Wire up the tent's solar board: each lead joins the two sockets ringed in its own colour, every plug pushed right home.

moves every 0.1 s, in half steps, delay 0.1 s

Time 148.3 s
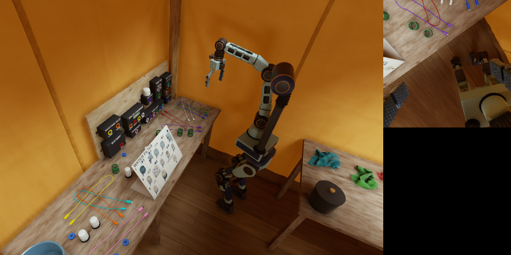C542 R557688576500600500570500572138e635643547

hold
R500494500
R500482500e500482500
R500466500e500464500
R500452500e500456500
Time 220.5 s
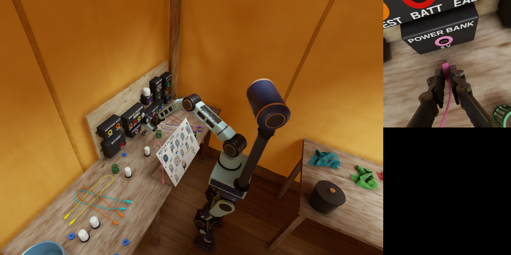C542 R427803554450583523542500591012e517683506

hold
hold
hold
hold
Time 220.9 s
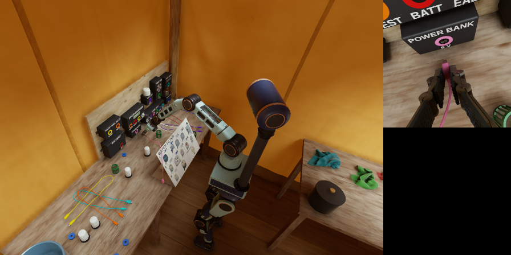C542 R427803554450583523542500591012e517683506

hold
hold
R491500507
R483500518
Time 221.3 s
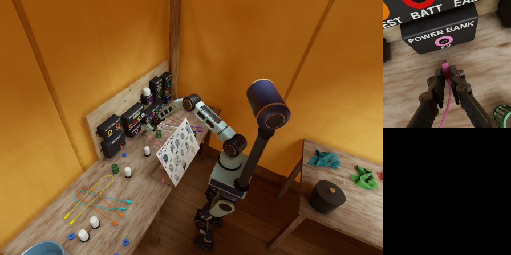C542 R427803554450583523542500591012e517683506

R478500520
R479500518
R480498514
R483500511
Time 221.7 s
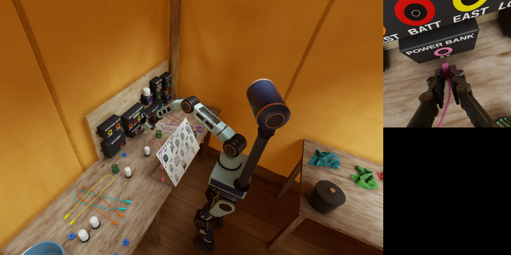C542 R422802557450584523542500591012e515687507

R484500509
R485500507
R485500506
R485500507
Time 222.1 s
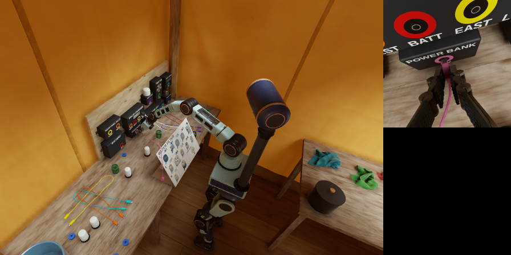C542 R419802559450584523542500591012e514691506

R483500507
R480500510
R480500508503500503500
hold
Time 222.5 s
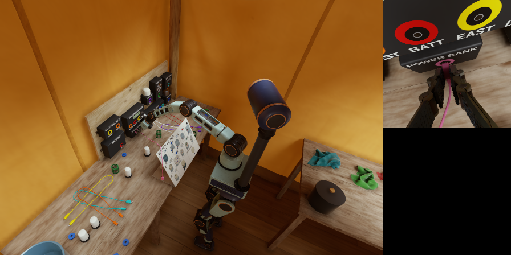C542 R418802560451584522542500591012e513694506

hold
hold
R492500504
R498500499501500504523
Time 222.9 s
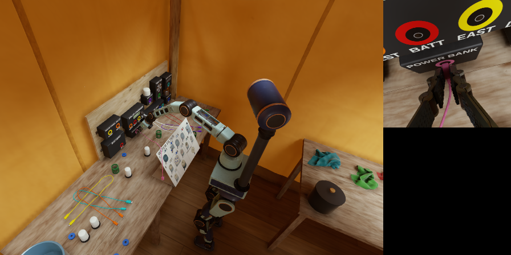C542 R418802560451584523542500591012e512694505

R500500500
hold
hold
hold
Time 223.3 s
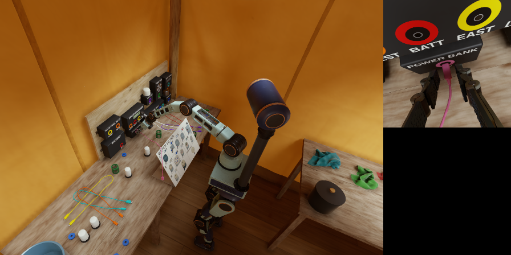C542 R418802560449583523542500591035e513693506

hold
R501494498
R506472496
R513442492
R524412485499498497500
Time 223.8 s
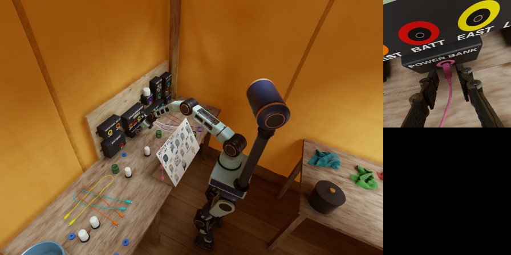C542 R418800559449583523542500591035e514690506

R531398477498494493500
R532388475497490490500
R533386473494486487500
R533384473493484485500e533430473
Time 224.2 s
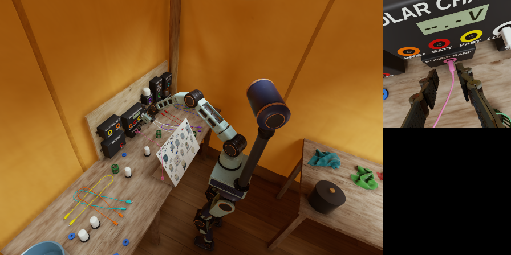C542 R424779555451585521538500593035e520671502

R530384474493482483500
R529384472494480481500
R532384475495480479500
R533386473495478479500
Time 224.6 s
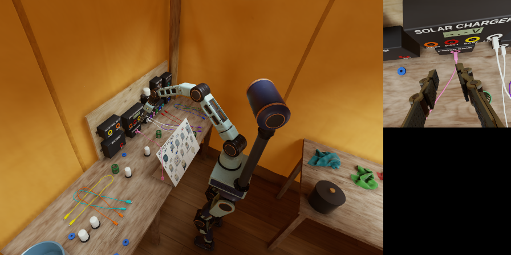C542 R431754549459591511525500597035e527658497

R532388469495478477500
R533392459496476475500
R537400443498476476500
R538420420498474476500
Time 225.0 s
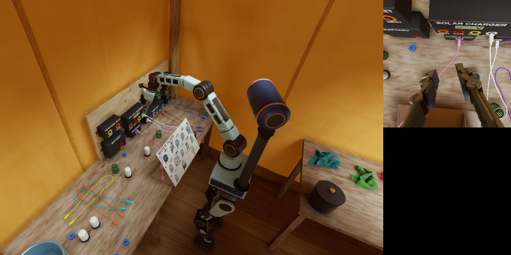C542 R438730542473596503509499600035e530652493

R540440404498474474500
R540466391501472473500
R538486384502472471500
R537496381503472472500
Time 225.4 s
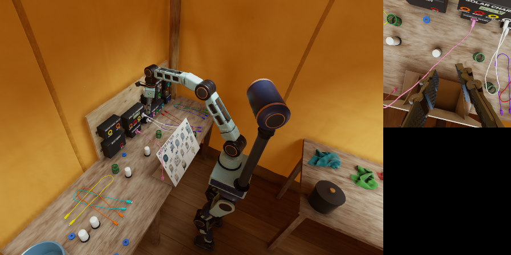C542 R447716523490600500489499599035e532645483

R537498381505472472500
R536500383507472473500
R534500383507472473500
R535500381507472473500
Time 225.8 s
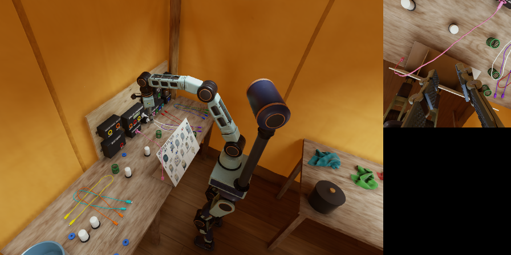C542 R455716497510599505469499595035e533641472

R536500383509472474500
R536500383511472474500
R533500385512474477500
R533504385514474477500
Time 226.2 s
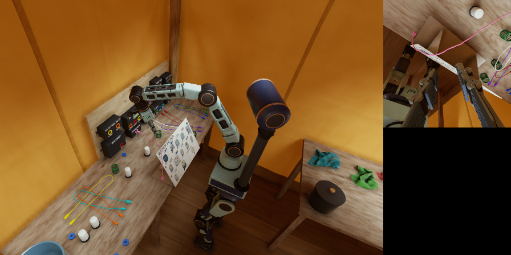C542 R463716472526595516449499586035e532639460

R535514387514474479500
R531538397515474480500
R527564410515474482500
R517590438515476482500
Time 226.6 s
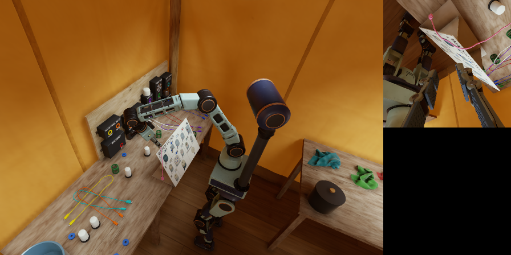C542 R471720448536587533433499574035e529641448

R512608466516478484500
R505618487515478486500
R501622496515478488500
R499620502514480490500
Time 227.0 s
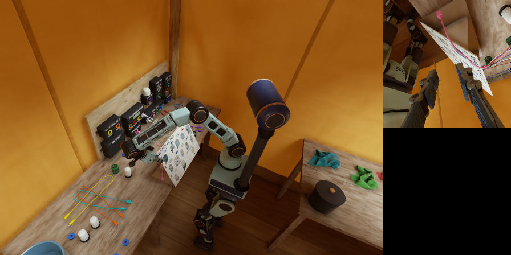C542 R474742439538577551421499561035e518651439

R499620502513482492500
R500620500511482493500
R500618500511484493500
R500612500510486495500
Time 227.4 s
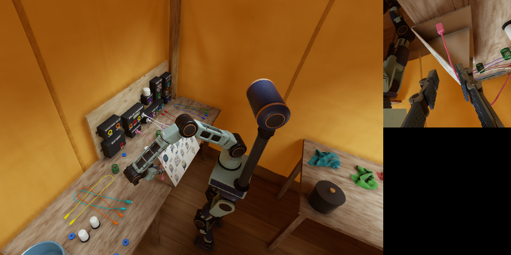C542 R474769439536568564413500549035e508667431

R499602502508488496500
R499580502
R500556500
R500530500499500502500
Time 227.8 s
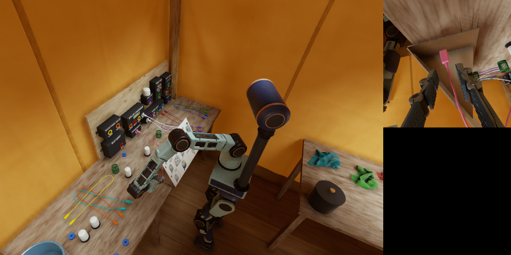C542 R474790439533562571409500542035e502684424

R500510500
hold
hold
R504508508498502499500
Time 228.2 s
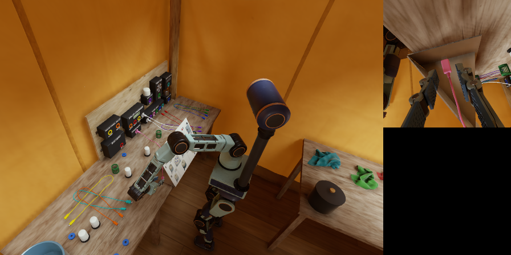C542 R474794439533563571409500542035e501687423

R508514513498504499494
R509518516
R509518516
R507514515
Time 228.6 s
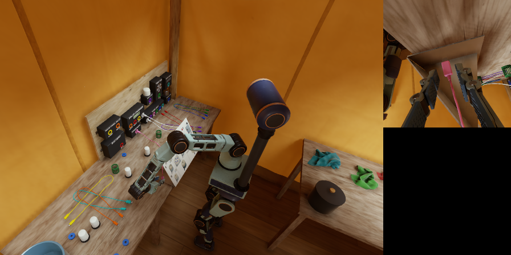C542 R475797441534563570410500544029e500687425

R506512513
R505508510
R504506508
hold
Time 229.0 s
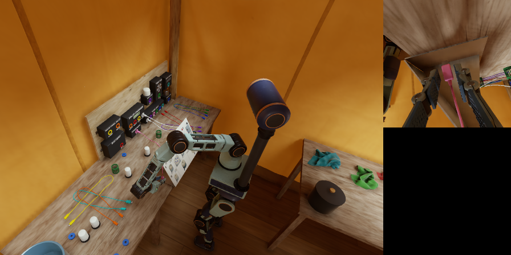C542 R477800444534563570410500543029e500688426

hold
R500500500499500502471
hold
R500500500500500500500
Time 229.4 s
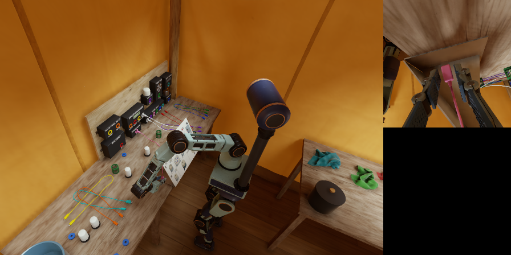C542 R477800445534563570410500543027e500688426

hold
hold
hold
hold
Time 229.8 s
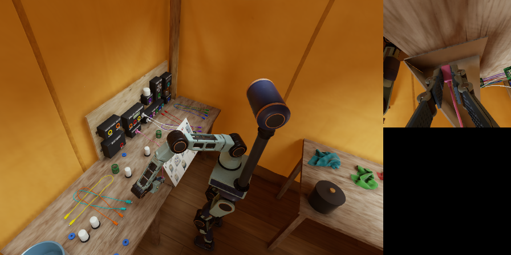C542 R477800445534563570410500543016e500688426

hold
R494484487
R486466472
R479440457
R477420456e513472494
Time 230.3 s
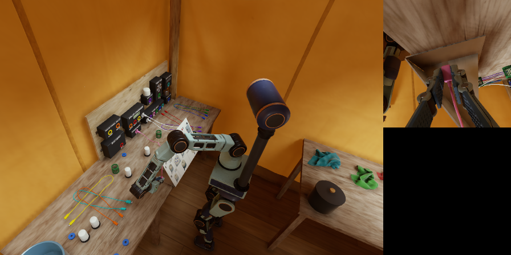C542 R475796442534564569410500543016e500686425

R481398470
R489388490500504500500
R494382500492512504500
R494382506485520507500
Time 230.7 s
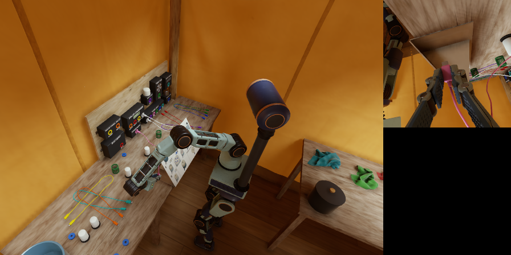C542 R472776435534564569410500544016e505676426

R488384517478526514500
R481388525475532517500
R474392533472536520500
R467398541473538524500
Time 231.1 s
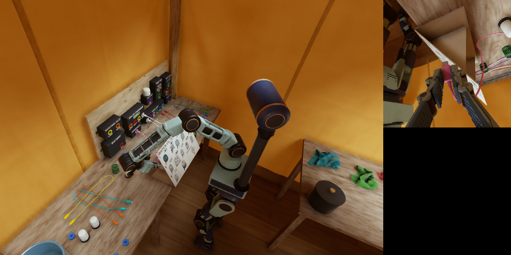C542 R469750438538577551420499560016e513658437

R461404552473540529500
R456410559474540531500
R456418572475542536500
R459426581479544537500
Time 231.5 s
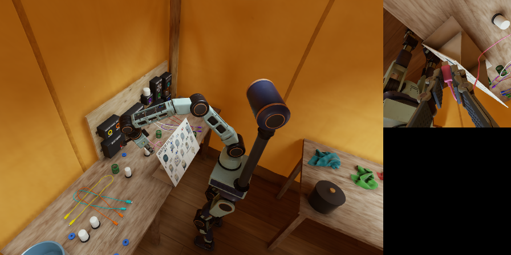C542 R461729449531592523441500581016e523646452

R471440596482544540500
R481456604486542542500
R493470612490540541500
R503484615493538540500
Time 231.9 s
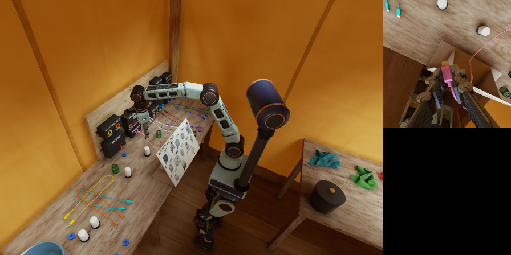C542 R454716469505600502471500596016e537637463

R510496618496536537500
R518504618499534534500
R520508608500528530500
R520508596500524523500
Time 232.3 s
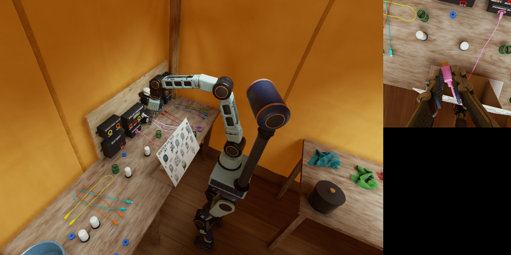C542 R455714494478597499498500600016e552630466

R514506575503516516500
R510506556503510510500
R505504529
hold
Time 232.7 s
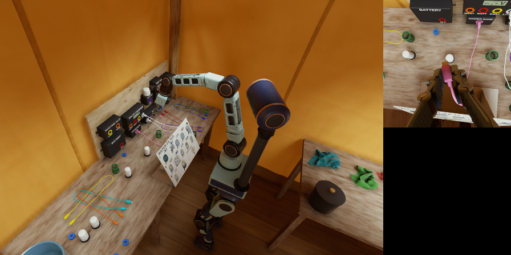C542 R458715512465593504511500599016e557629468

hold
hold
hold
hold
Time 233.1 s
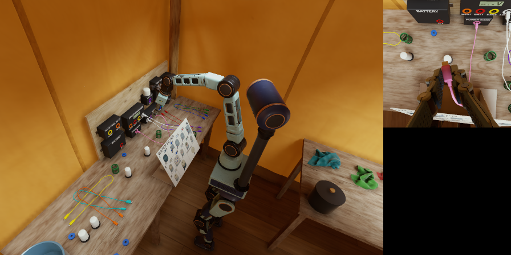C542 R458716513465593504512500599016e557629468

hold
hold
hold
hold
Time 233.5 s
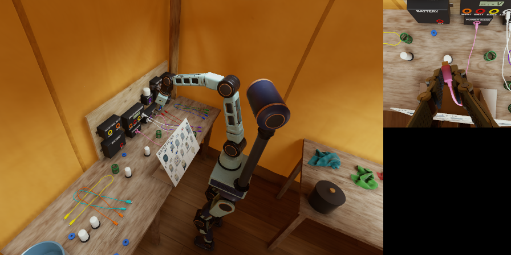C542 R458716513465593504512500599016e557629468

hold
hold
hold
hold
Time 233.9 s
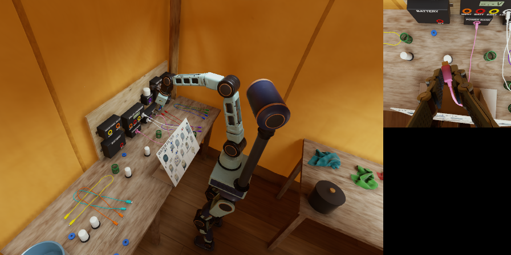C542 R458716513465593504512500599016e557629468

hold
hold
hold
hold
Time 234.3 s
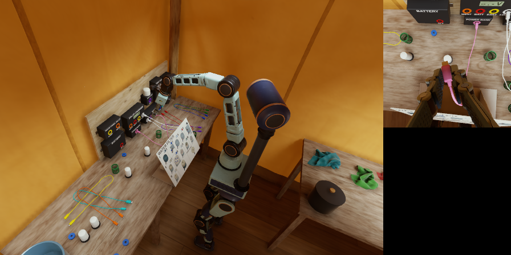C542 R458716513465593504512500599016e557629468

B501497500
B502492500
B504486500
B506481500
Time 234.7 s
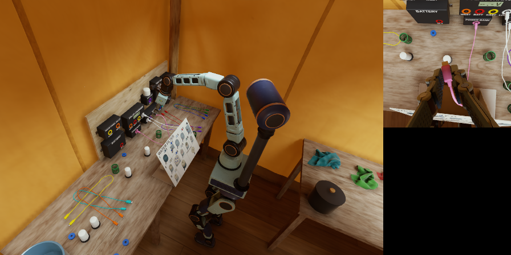C542 R459716514465593505512500599016e558629470

B507476499
B508472499
B509469500
B509467500
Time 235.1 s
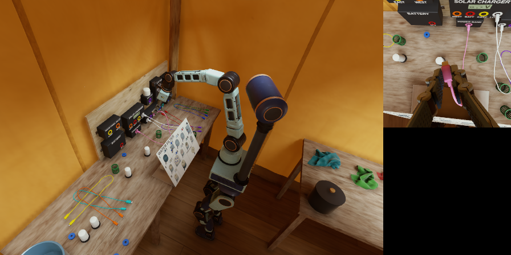C542 R460716525465593504512500599016e559629480

B510465499
B510464499
B510464500
B510464500
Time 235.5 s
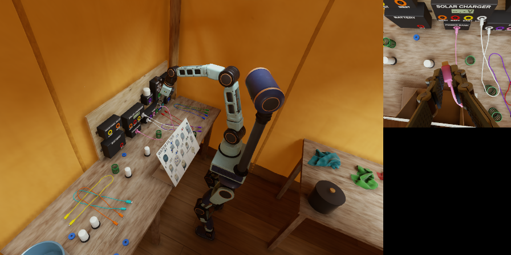C542 R463716540465593504512500599016e561629496

B510466499
B510468499
B509470500
B507473500
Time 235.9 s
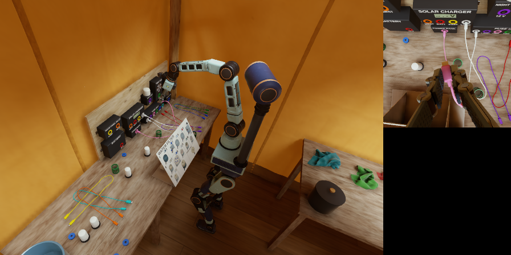C542 R465716556465593504512500599016e564629511

B506478500
B505483500
B504488500
B502492499
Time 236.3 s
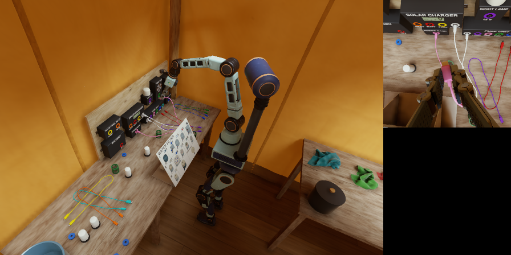C542 R466716567464593504512500599016e565629522

hold
hold
hold
hold
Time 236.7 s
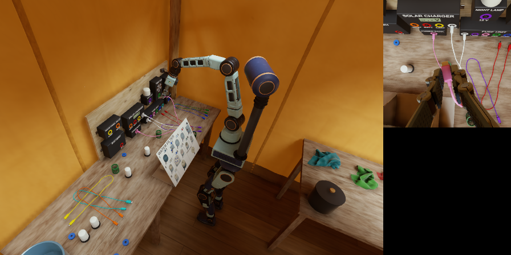C542 R467716569465593504512500599016e566629524

hold
hold
hold
R500526506499502502500
